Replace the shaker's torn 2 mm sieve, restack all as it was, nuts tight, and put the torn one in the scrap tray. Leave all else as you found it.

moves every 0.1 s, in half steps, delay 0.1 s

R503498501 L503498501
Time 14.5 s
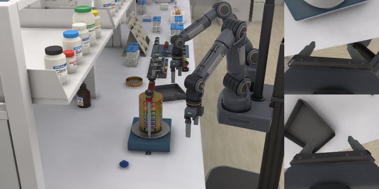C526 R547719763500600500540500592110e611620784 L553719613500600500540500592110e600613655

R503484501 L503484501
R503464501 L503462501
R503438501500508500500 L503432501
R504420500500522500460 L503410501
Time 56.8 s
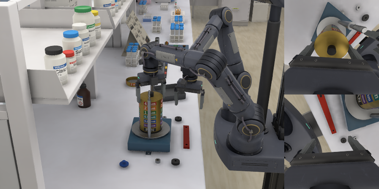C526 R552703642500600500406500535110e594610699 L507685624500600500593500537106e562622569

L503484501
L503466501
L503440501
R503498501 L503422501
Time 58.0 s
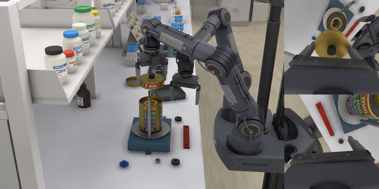C526 R545693635501600500409501541110e591611696 L507657606500600500593500537106e570618566

R433444462501512502500 L509496397
R422456467500512500500 L507496398
R412472475500512500500 L506496403
R405486482500512500500 L506498407
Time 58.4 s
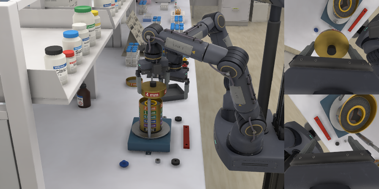C526 R530682627501600500413500549110e583614687 L508657584500600500593500537106e579616559

R409494487498508501500 L507496426e518500480
R417498492499506503500 L506496450e511502485
R434500496501502502500 L504496477
R452500498
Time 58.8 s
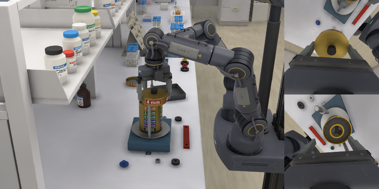C526 R511681624500600500416500554110e571621678 L509657570500600500593500537106e584616555

R476500499 L503496501
R494498500
hold
hold
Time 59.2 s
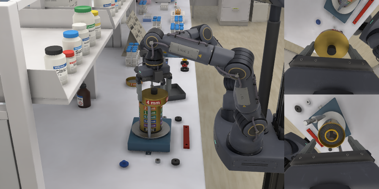C526 R506681624500600500415500553110e566625674 L509657570500600500593500537106e584616554

hold
hold
hold
R503498503
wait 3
R503514503
R503530503
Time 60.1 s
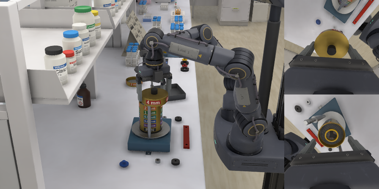C526 R506681624500600500415500553110e566625674 L509657570500600500593500537106e584616554

R503540503
R503540503
R503532503
R503522501
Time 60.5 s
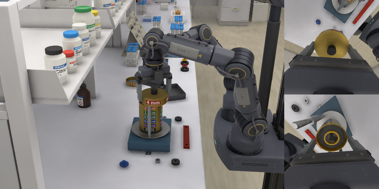C526 R507688624500600500415500553110e566625675 L509657570500600500593500537106e584616554

R503510501
hold
R501498504498500501500
R503498501498500501482
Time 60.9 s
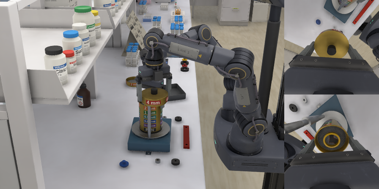C526 R507691624500600500415500553110e565625675 L509657570500600500593500537106e584616554

R503498501
R503498501
hold
hold
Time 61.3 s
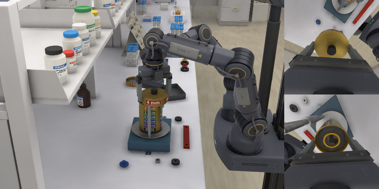C526 R507691624500600500415500553106e566625676 L509657570500600500593500537106e584616554

hold
R503482503
R507466501
R532468498
R559482498
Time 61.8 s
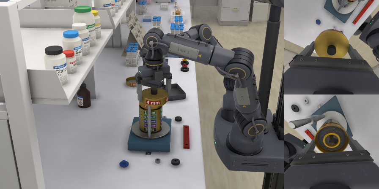C526 R507687624500600500415500553106e566625676 L509657570500600500593500537106e584616554

R585490498
R599492506
R598492525
R588494553
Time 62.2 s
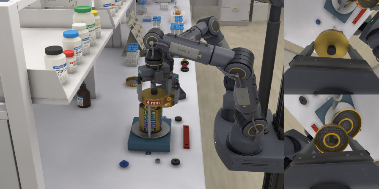C526 R525686624499600500415500553106e576617681 L509657570500600500593500537106e584616554

R565494582
R541496598502502499500
R523498594502512499500
R515498587500522500500 L503498501
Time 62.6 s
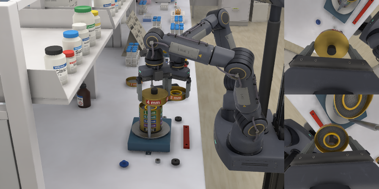C526 R537685641500600500416500554106e589611694 L509657570500600500593500537106e584616554

R512498577500530500500
R511498571500534500500
R510498569501538497500
R510500569501538497500
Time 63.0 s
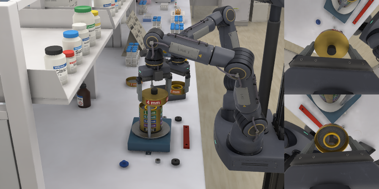C526 R539685656500600499430500572106e598610703 L509657570500600500593500537106e584616554

R510502567500536500500
R510506569501538502500
R512510566500538500500
R511516565500538500500
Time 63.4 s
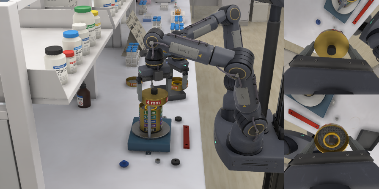C526 R540687672500600500456500590106e607609710 L509657570500600500593500537106e584616554

R510522563500536500500
R509526561500536500500
R507534555500538500500
R508542553502538499500
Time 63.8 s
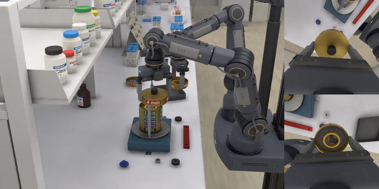C526 R542692683500600499478501598106e611610712 L509657570500600500593500537106e584616554

R507546545502536499500
R507552540501538502500
R506556530501538502500
R506560526500538500500
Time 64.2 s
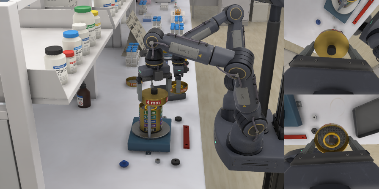C526 R543702692500600500505500600106e611610713 L509657570500600500593500537106e584616554

R506562519500536500500
R503564514500536500500
R503564507500538500500
R502564506500538500500
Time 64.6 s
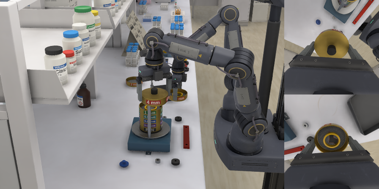C526 R543716696500600500532500595106e605610712 L509657570500600500593500537106e584616554

R503564503501536502500
R503560501501534502500
R503546501500522500500
R503530501
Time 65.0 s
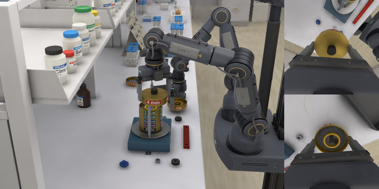C526 R543729696500600500555500584106e595612709 L509657570500600500593500537106e584616554

R502518499
R502512499501500502510
hold
R503500501501500502500
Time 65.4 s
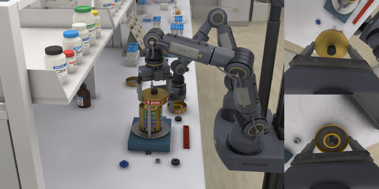C526 R543733696500600500556500583106e591613708 L509657570500600500593500537106e584616554

R501488502506500509500
R500476500511500517500
R502468499515500522500
R501468502516500524500
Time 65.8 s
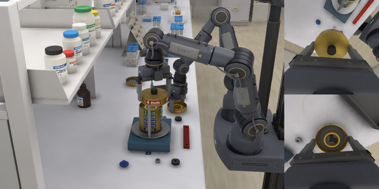C526 R543730696492600505556500583110e594612708 L509657570500600500593500537106e584616554

R499468503516500524500
R499472503515500522500
R501482502510500515500
hold
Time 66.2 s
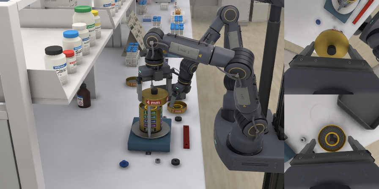C526 R543724696476596515556500583110e603609706 L509657570500600500593500537106e584616554

hold
R502498499500500500460
R502498499500500500460
R502498499500500500460
R503500501
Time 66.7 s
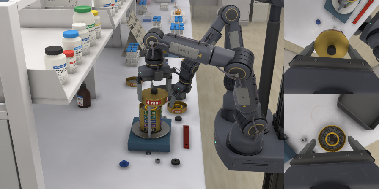C526 R543724696475595516556501583110e605609706 L509657570500600500593500537106e584616554

hold
R503500501500500500470
hold
hold
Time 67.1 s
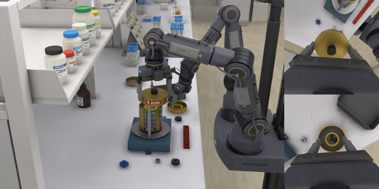C526 R543724696475595516556500583067e605609706 L509657570500600500593500537106e584616554

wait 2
R504508500
R506518500e483500483
R504528500e471500475
R503534501
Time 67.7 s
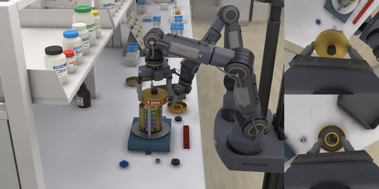C526 R543726696475596516556500583066e603609705 L509657570500600500593500537106e584616554

R503530501
R503520501
R503510501
hold
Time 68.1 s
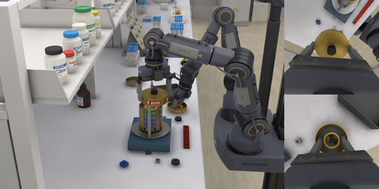C526 R543732696475596516556500583066e597609700 L509657570500600500593500537106e584616554

hold
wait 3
R500498500
hold
R502500499
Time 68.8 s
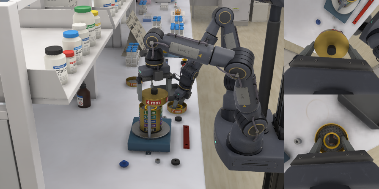C526 R543732696475596516556500583066e596609700 L509657570500600500593500537106e584616554

hold
hold
R503498501500500500477
hold
hold
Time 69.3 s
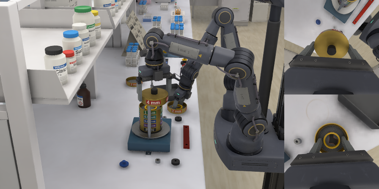C526 R543733696475596516556500583066e596609700 L509657570500600500593500537106e584616554

hold
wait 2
R500496500
R502474499
R500452504
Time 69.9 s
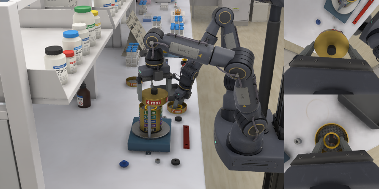C526 R543732696475596516556500583054e596609700 L509657570500600500593500537106e584616554

R485446527
R470456553
R453474577
R443490590
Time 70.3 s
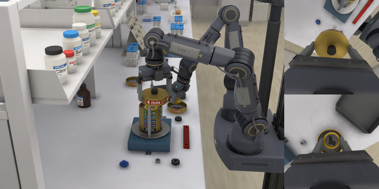C526 R540723701475596516556501583054e605609707 L509657570500600500593500537106e584616554

R438498598
R440500597
R440500597
R441498595
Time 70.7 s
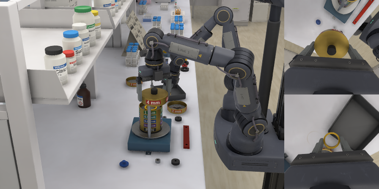C526 R527722721476596516556500583054e598611710 L509657570500600500593500537106e584616554

R439498595
R441498595500500500500
R440500597
R440500597
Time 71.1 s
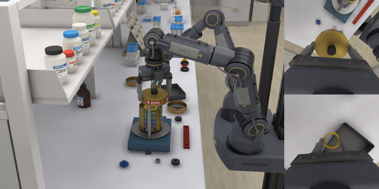C526 R514722741476596516556500583054e587617715 L509657570500600500593500537106e584616554

R441498595
R439498595
R439498595
R439500595
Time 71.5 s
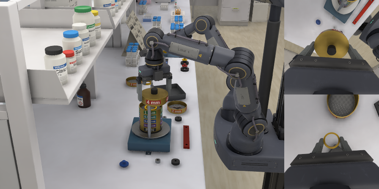C526 R501722761476596516556500583054e577626723 L509657570500600500593500537106e584616554

R440498593
R445498589
R454504574
R466510555
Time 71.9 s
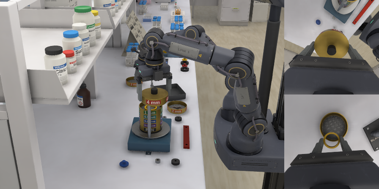C526 R488722780476596516556500583054e566642732 L509657570500600500593500537106e584616554

R481506527
hold
R502496499
hold
